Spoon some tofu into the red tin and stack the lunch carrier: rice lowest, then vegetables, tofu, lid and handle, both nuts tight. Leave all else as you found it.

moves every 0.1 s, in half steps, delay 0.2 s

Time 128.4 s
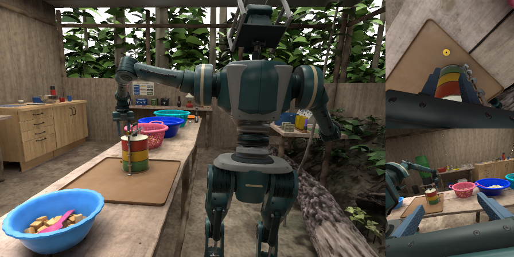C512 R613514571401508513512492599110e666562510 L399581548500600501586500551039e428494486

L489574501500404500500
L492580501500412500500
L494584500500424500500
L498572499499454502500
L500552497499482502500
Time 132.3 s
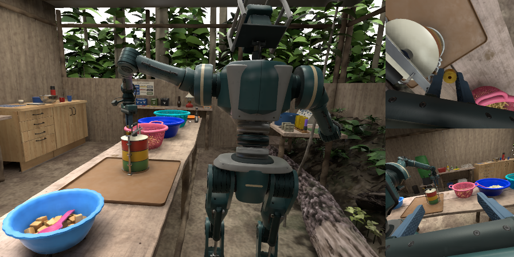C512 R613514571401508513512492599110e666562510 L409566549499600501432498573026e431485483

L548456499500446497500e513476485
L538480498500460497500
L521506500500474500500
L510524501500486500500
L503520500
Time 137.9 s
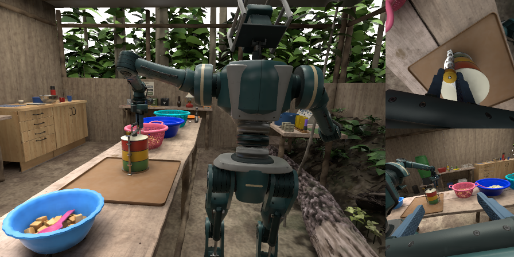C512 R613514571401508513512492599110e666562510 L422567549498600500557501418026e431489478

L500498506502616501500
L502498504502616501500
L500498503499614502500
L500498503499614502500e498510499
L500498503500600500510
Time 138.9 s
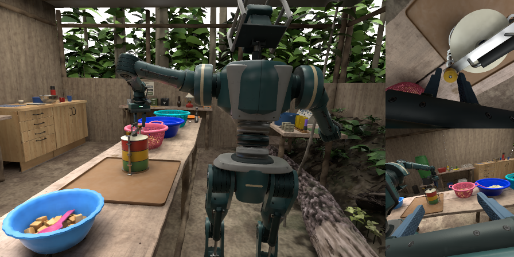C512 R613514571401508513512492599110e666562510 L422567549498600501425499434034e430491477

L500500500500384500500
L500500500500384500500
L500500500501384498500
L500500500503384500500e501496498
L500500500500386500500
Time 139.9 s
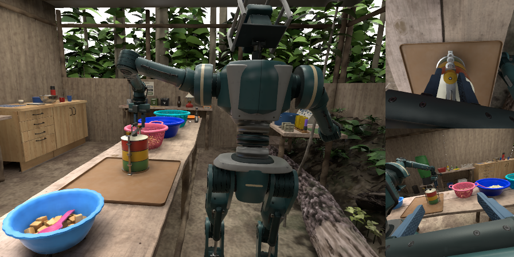C512 R613514571401508513512492599110e666562510 L422567549498600501598502478034e431487479

L500500500501384498500
L501500498501386498500e502496501
L500500500500386500500
L500500500500386500500
L500500500500384500500
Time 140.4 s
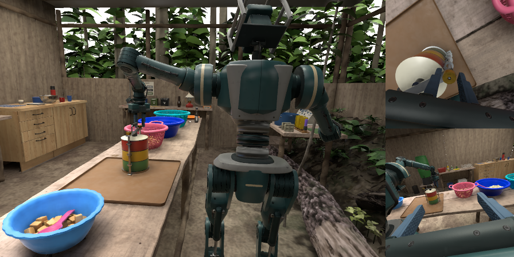C512 R613514571401508513512492599110e666562510 L422567549498600501564500577034e431485479

L500500500501384498500e503490503
L500500500503386500500
L500500500500386500500e502494501
L500500500500384500500
L500502500501384498500
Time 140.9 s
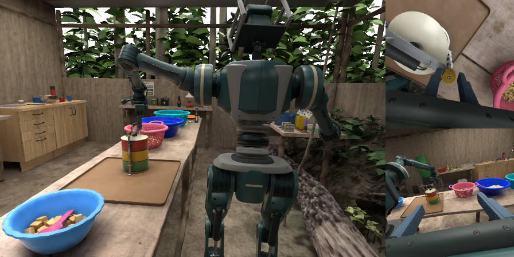C512 R613514571401508513512492599110e666562510 L421567549498600501461498592034e432482480

L501500498501402498467
L500500500500484500500
L500500500500570500500
L499500502500608500500e495516493
L499500502499616502500
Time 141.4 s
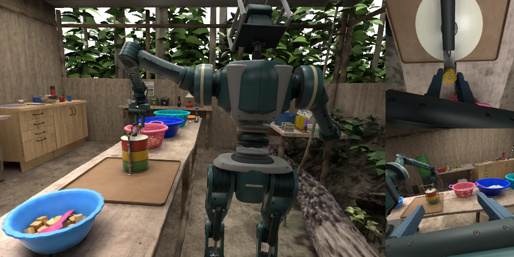C512 R613514571401508513512492599110e666562510 L422567549498600501407498538027e433480482

L499500502499616502500
L499500502499616502500e496512492
L497500503500616500500
L497500503500616500500
L497500503500616503500
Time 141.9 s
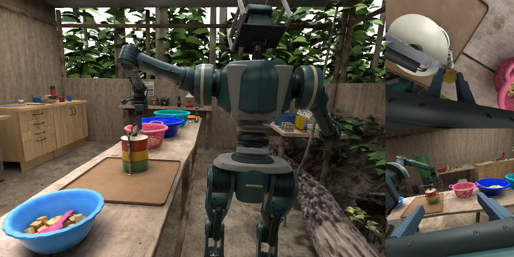C512 R613514571401508513512492599110e666562510 L422567549498600501488499599026e432483480

L497500503500616503500e497512495
L497500503500616500500
L497500503500616500500
L497500503502616501500
L499500504502616501500e498512496
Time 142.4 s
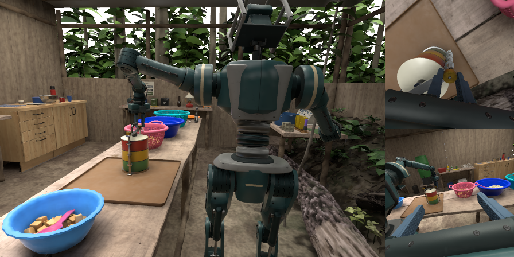C512 R613514571401508513512492599110e666562510 L422568549499600501583501555026e431486479

L499498504500616503500
L499498504500616503500
L499498504502614501500
L499498504500616500500e497512497
L499498504500618500500
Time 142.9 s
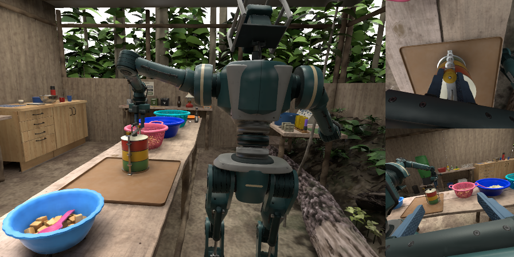C512 R613514571401508513512492599110e666562510 L422568549498600500587502451026e431488478

L499498504502616501500
L499498504502616501500
L499498504500614500500e498510496
L499498504499616502500
L499498504500616503500
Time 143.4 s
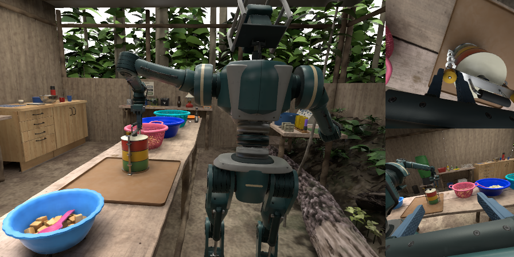C512 R613514571401508513512492599110e666562510 L422568549499600501496501400026e431490478

L500498503502616501500
L500498503500608500500
L499498502500566500500e498508499
L497498503502522501500
hold
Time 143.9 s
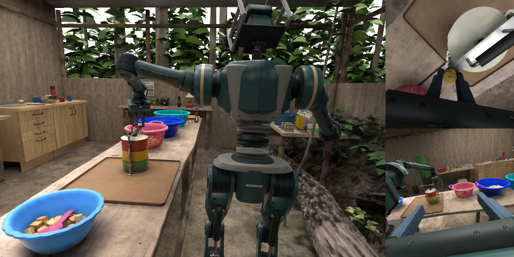C512 R613514571401508513512492599110e666562510 L422568549499600501410499456026e430491477

hold
L500500500500500500500
hold
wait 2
L500500500500450500510
L499498502502402501507
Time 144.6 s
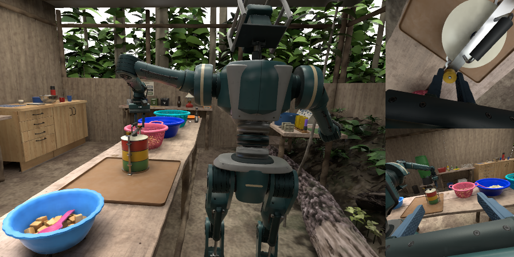C512 R613514571401508513512492599110e666562510 L422568549499600501406499466026e430492477

L499498502500388500500
L500500500501386498500e500498500
L500502500501384498500
L500500500501386498500
L500500500500386500500
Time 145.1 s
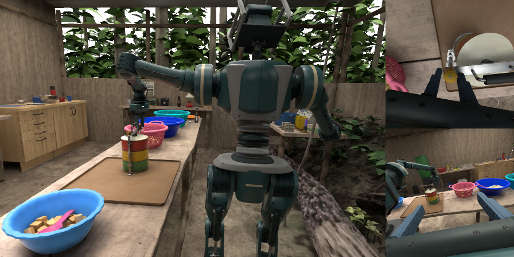C512 R613514571401508513512492599110e666562510 L422568549498600501469500405033e430490477

L500500500500384500500e501496498
L500500500501384498500
L500500500503388500500
L500500500500386500500e502492501
L501500498500386500500
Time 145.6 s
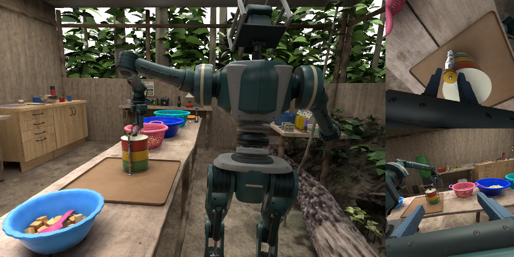C512 R613514571401508513512492599110e666562510 L421568549498600501570502429033e431489478

L500500500501386498500
L500500500501386498500e500498503
L500500500500384500500
L500500500500386500500
L500500500500386500500
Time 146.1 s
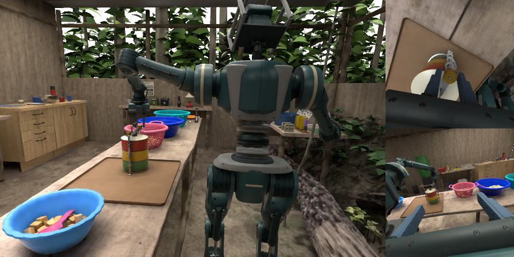C512 R613514571401508513512492599110e666562510 L422568549499600501596501529033e431487479

L500500500501386498500e502494501
L500500500501384498500
L500500500500384500500
L500500500500386500500
L500500500500386500500e503490503
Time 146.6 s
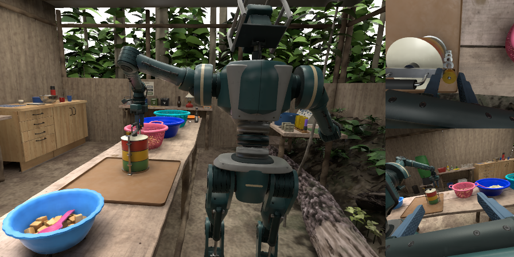C512 R613514571401508513512492599110e666562510 L422568549499600501517499598033e432484480

L500500500500386500500
L500500500500386500500e502492504
L500500500501384498500
L500500500501402498467
L500500500500484500500
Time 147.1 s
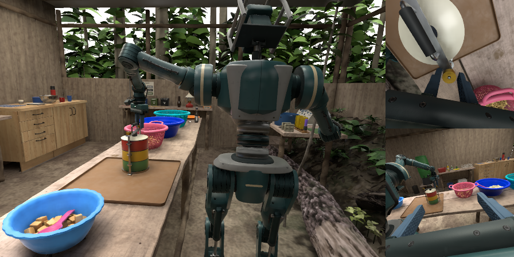C512 R613514571401508513512492599110e666562510 L422567549498600501421498561033e433481481

L500500500499570502500
L497500500499608502500e495516490
L497500500500616500500
L497500500500616500500
L497500500499614502500
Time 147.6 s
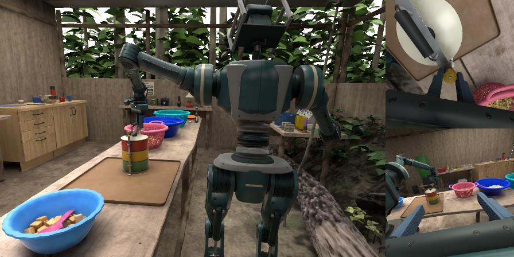C512 R613514571401508513512492599110e666562510 L422568549498600501442498581026e432481481

L497500500500614503500e496516492
L497500500500616503500
L499500502499616502500
L497500503499616502500
L497500503499616502500
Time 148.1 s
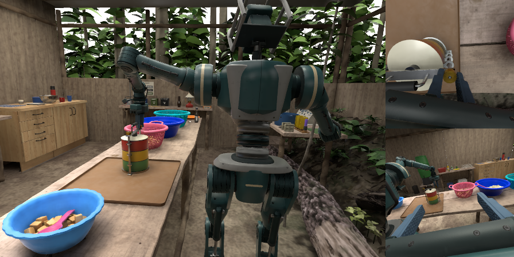C512 R613514571401508513512492599110e666562510 L422568549498600501545500589026e432485479

L497500503502616501500
L497500503502616501500e498512493
L497500503500616503500
L497500503500616503500
L497500503500616503500
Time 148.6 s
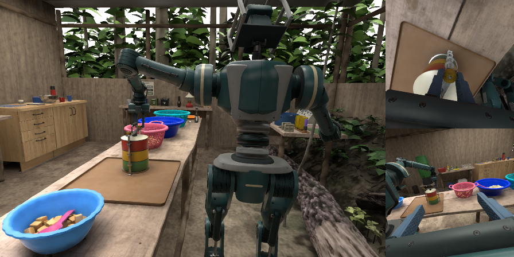C512 R613514571401508513512492599110e666562510 L422568548499600501600501500026e431487479

L499500504500616503500e497514497
L500500503500616500500
L500498503500614500500
L500498503500616500500
L500498503499616502500
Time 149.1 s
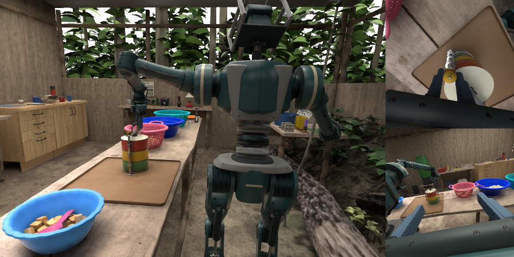C512 R613514571401508513512492599110e666562510 L422568549498600501545501411026e431489478

L500498503499616502500
L499498502500618500500e498510496
L499498502499616502500
L499498502499614502500
L499498502499606502500
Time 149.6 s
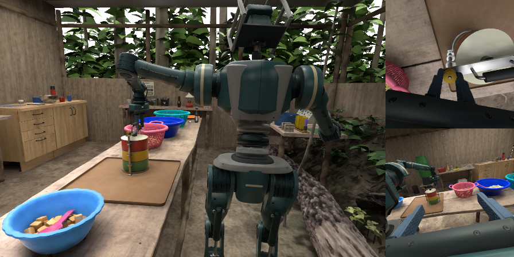C512 R613514571401508513512492599110e666562510 L422568549499600501440500420026e430490477

L499498502499568502500
hold
hold
L499498502502500501500
hold
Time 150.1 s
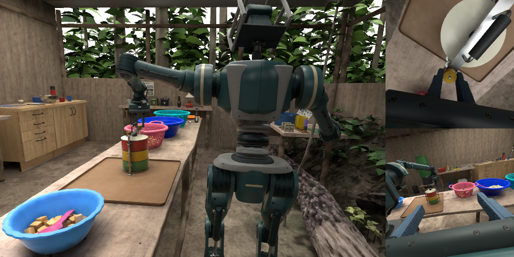C512 R613514571401508513512492599110e666562510 L422568549499600501405499470026e430491477

hold
L499498502502450501510e500502500
L499498502502402501508
L500500500500386500500
L501500498501384498500e500500500
L501502498501384498500
L500502500501384498500
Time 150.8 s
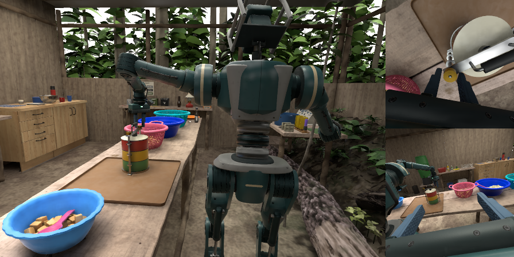C512 R613514571401508513512492599110e666562510 L421568549498600501437499422034e430490478

L500500500500384500500
L500500500500386500500
L500500500501384498500e501498498
L500500500503386500500
L500500500500384500500
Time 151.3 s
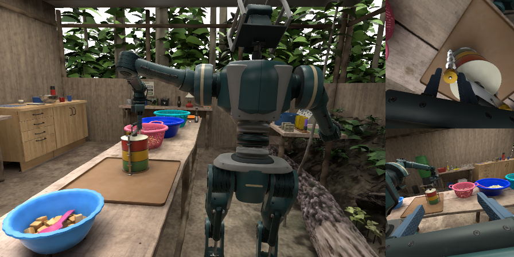C512 R613514571401508513512492599110e666562510 L422568549498600501541501409034e431489478

L500500500500386500500
L500500500501386498500e500496500
L500500500501384498500
L500500500501384498500
L500500500500384500500
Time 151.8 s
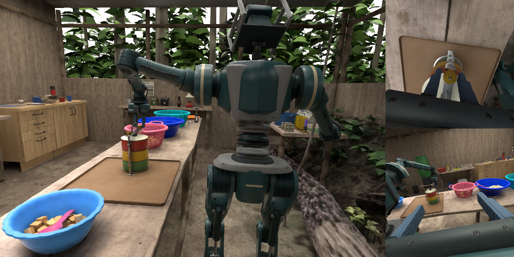C512 R613514571401508513512492599110e666562510 L422568549498600501600502495034e431487479

L500500500500384500500e502494501
L501500498500386500500
L500500500500384500500
L500500500500386500500
L500500500501386498500e502496501
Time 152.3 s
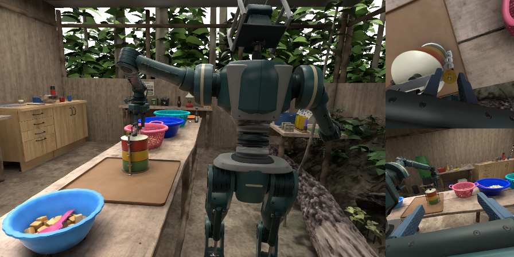C512 R613514571401508513512492599110e666562510 L422568549498600501549500587034e431485480

L500500500503384500500
L498500499500384500500
L501500498500384500500
L502500501501384498500e503490505
L500500500501400498467
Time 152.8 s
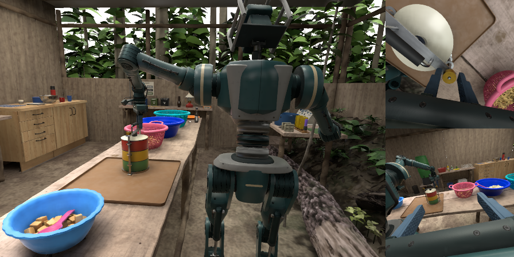C512 R613514571401508513512492599110e666562510 L421568549498600501446498584034e432482481

L498500499500482500500
L500500500499570502500
L499500502499608502500e495516493
L499500502500616500500
L499500502500616500500
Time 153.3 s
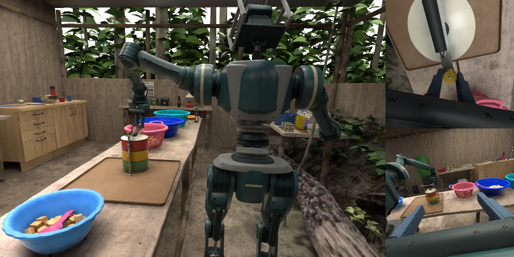C512 R613514571401508513512492599110e666562510 L422568549498600501418498558026e433480482

L499500502499616502500
L499500502499614502500e495514496
L499500502499616502500
L499500502499616502500
L499500502499616502500
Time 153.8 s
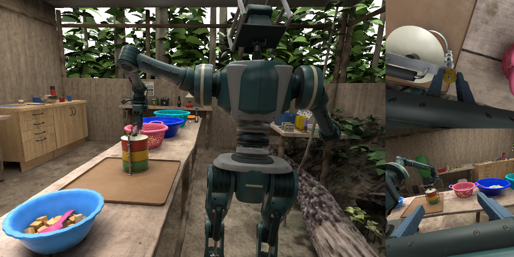C512 R613514571401508513512492599110e666562510 L422568549498600501514499599026e432484480

L499500502500614500500e498510493
L499500502500616500500
L499500502499616502500
L499500502500616503500e498512496
L499500502502616501500
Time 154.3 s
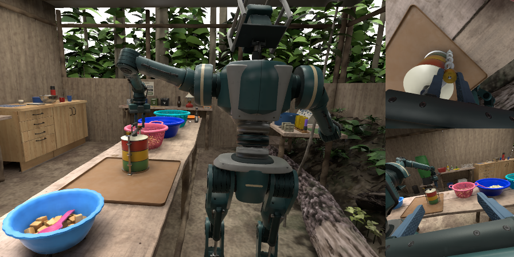C512 R613514571401508513512492599110e666562510 L422568549499600501595501533026e431486479

L499500502500616500500
L499500502499614502500
L499500502499614502500
L499498502500616500500e498508496
L499498502500616500500
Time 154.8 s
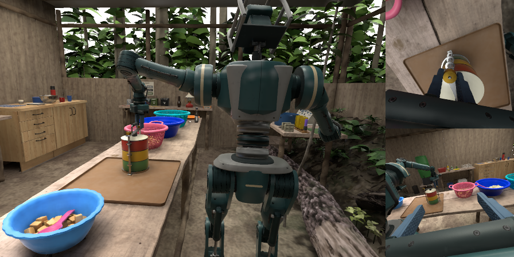C512 R613514571401508513512492599110e666562510 L422568549498600501572502431026e431488478

L499498502499616502500
L499498502500616503500e498510496
L499498502499616502500
L499498502499616502500
L499498502500616500500
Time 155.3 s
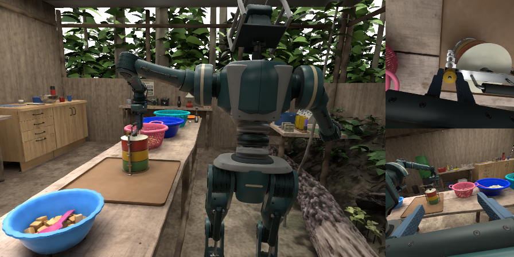C512 R613514571401508513512492599110e666562510 L422568549498600501471500404026e430490477

L499498502499606502500
L499498502500566503500
hold
hold
L499498502500500500500
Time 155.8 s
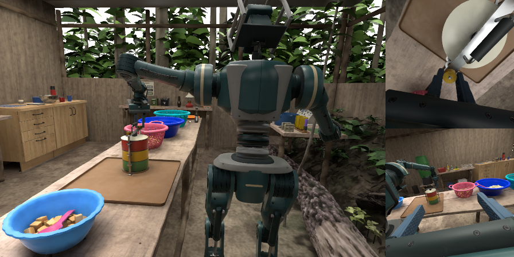C512 R613514571401508513512492599110e666562510 L422568549498600501405499468026e430491477

hold
hold
L499498502500450500510e500504497
L499498502502400501507
L500500500500386500500
L501500498501386498500
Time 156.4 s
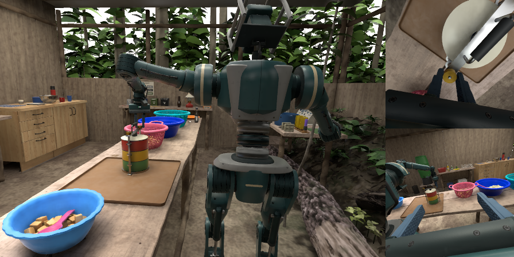C512 R613514571401508513512492599110e666562510 L422568549498600501410499456031e430492477

L500500500501384498500e500498500
L500500500501384498500
L500502500501384498500
L500502500500384500500
L500500500500384500500e500498500
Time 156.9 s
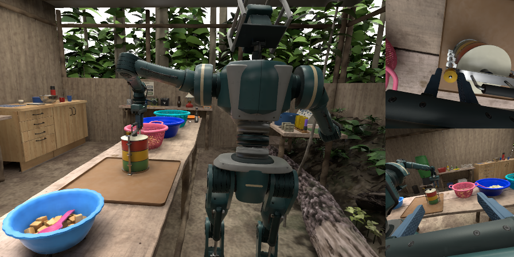C512 R613514571401508513512492599110e666562510 L422568549498600501498501400033e430490478

L500500500503386500500
L500500500503386500500
L500500500501386498500
L500500500501384498500e502496501
L500500500500386500500
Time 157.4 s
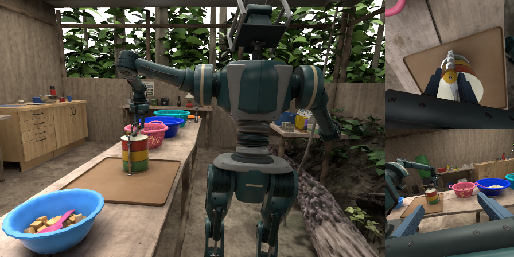C512 R613514571401508513512492599110e666562510 L421568549498600501588502452033e431488478

L501500498500384500500
L501500498501386498500
L500500500501384498500e502494501
L500500500501384498500
L500500500500386500500
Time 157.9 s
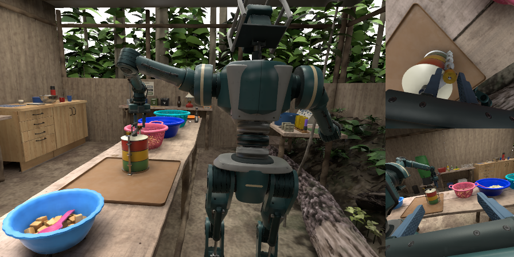C512 R613514571401508513512492599110e666562510 L422568549498600501582501557033e431486479

L500500500500384500500e502492504
L500500500501386498500
L500500500501384498500
L500500500500384500500e502492504
L500500500500386500500
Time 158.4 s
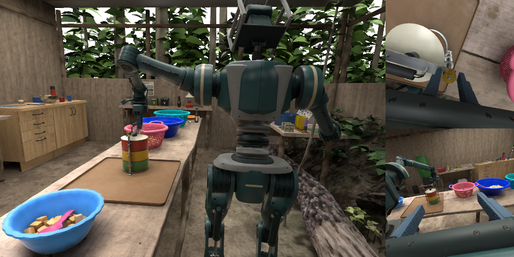C512 R613514571401508513512492599110e666562510 L422568549498600501487498599033e432484480

L500500500501386498500
L500500500501400498467
L500500500500482500500
L500500500500570500500e497512495
L498500499500608500500
